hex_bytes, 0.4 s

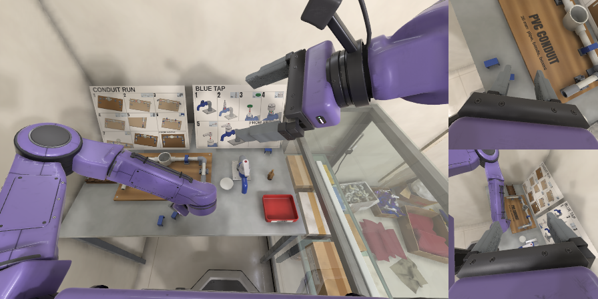R 45 182 243, -72 58 38, 19 -37 91, 94. L -170 616 269, -53 79 32, 52 0 86, 50. Base. Camera 677, 0 77 64, 100 0 0

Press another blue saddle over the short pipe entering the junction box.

8008008008008008000007A47657EF8427F479077D800800800
